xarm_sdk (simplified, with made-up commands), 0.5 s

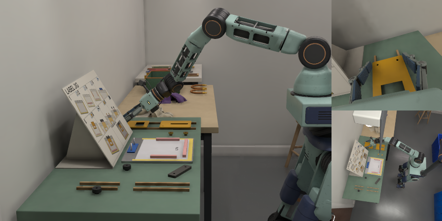R 762 -275 27, 80 -1 -60, -1 -100 0, 104. Base. Camera 424 1607 514, 8 -97 -23, -100 -7 -2
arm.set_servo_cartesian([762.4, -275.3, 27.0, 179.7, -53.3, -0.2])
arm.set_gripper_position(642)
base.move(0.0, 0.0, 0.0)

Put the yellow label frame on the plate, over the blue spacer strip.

arm.set_servo_cartesian([762.3, -275.4, 53.6, 179.7, -53.3, -0.2])
arm.set_gripper_position(582)
